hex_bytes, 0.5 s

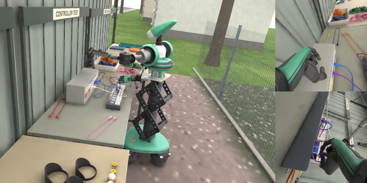R -104 744 2114, -91 31 26, -33 -19 -93, 0, tips 9 37 104, 22 56 109, 7 45 63, -10 43 56, -22 42 51. L -347 605 2008, 26 95 16, 55 -1 -84, 14, tips 17 -26 106, 17 -68 108, 6 -43 74, -10 -41 66, -21 -39 60. Base. Camera 1646, 5 36 93, 99 -13 0

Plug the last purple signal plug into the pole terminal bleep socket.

8327E8812800800800FFF8057F080980C7C87D6800800800800800800800800800800800800800800800D90800800800800800800800800800800800800800800800800800800
